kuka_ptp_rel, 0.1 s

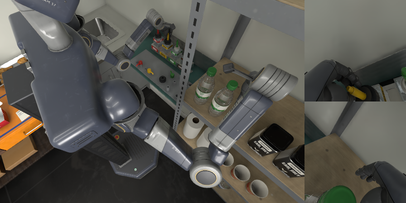R joints 63 69 -42 94 70 -99 -7, 492 -354 1231, 0 0 -100, 94 34 0, 96, tips 15 -12 123, 21 106 124, 4 106 125, -13 107 122, -28 104 102. L joints 8 36 -9 86 -9 -86 20, 599 257 1048, 2 1 -100, -93 -37 -2, 0, tips 8 -56 118, 24 -66 126, 6 -61 129, -10 -40 66, -21 -39 60. Torso joints 716. Base. Camera 59 -432 1744, 23 43 -87, 82 -57 -7

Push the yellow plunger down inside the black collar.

R: PTP_REL {A1 0.06, A2 -0.02, A3 0.03, A4 0.08, A5 0.03, A6 -0.03, A7 0.01}
L: PTP_REL {A1 -0.02, A2 -0.11, A3 -0.07, A4 0.12, A5 -0.01, A6 0.11, A7 -0.18}
L: GRIP(0.3)
L: SET_thumb({thumb_x 1.1, thumb_y -12.3, thumb_z -4.9})
L: SET_index({index_x -0.4, index_y 5.7, index_z -2.8})
L: SET_middle({middle_x -0.8, middle_y 5.7, middle_z -3.5})
L: SET_ring({ring_x 0.0, ring_y 0.0, ring_z -2.0})
L: SET_little({little_x 0.7, little_y -0.2, little_z -1.3})
